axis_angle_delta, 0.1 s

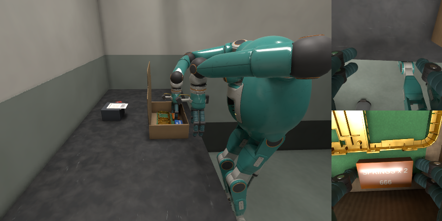R 441 -56 26, 1 0 -100, 2 -100 0, 83, tips 0 -51 146, 12 49 147, -12 49 147. L 387 287 144, -1 0 -100, 2 -100 0, 83, tips 0 51 145, 12 -49 147, -12 -50 146. Base. Camera 522 895 495, -2 -91 -42, -100 2 1

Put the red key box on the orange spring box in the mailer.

right position: 0.1 0.1 2.4; gripper: 8.3; thumb: 0.0 0.0 0.0; index: 0.0 0.0 0.0; middle: 0.0 0.1 0.0
left position: 0.0 0.0 0.0; gripper: 8.4; thumb: 0.0 0.0 0.0; index: 0.0 0.0 0.0; middle: 0.0 -0.1 0.0
base: 0.0 0.0 0.0
